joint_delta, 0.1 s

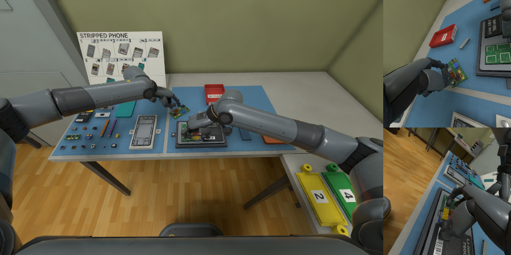R joints 45 53 -56 118 78 -56 -17, 481 -20 824, -1 2 -100, 14 99 2, 24, tips 17 19 107, 26 73 110, 6 45 64, -14 43 57. L joints 69 58 -77 96 81 -43 6, 638 115 837, -4 4 -100, -67 74 6, 0, tips 35 -77 95, 30 -110 121, 6 -40 65, -13 -38 59. Torso joints 589. Base. Head 0 52. Camera 125 0 1338, 62 0 -78, -1 -100 0

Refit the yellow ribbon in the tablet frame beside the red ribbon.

R498500500499500502497505t500496501i500503500m500500501r500500501 L500499500499500500500500t500500500i500501500m500500501r500500500 B500500500 E500499
